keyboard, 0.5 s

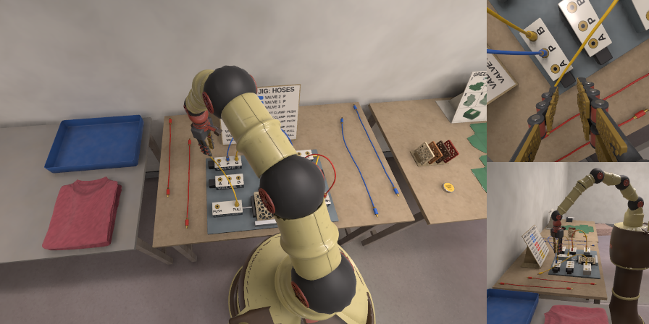R -157 918 613, 7 100 -3, -43 0 -90, 29. Base. Camera 1108, 0 86 51, 100 0 0

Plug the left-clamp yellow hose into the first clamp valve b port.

> a45 f62 w90 i6 e24 j7
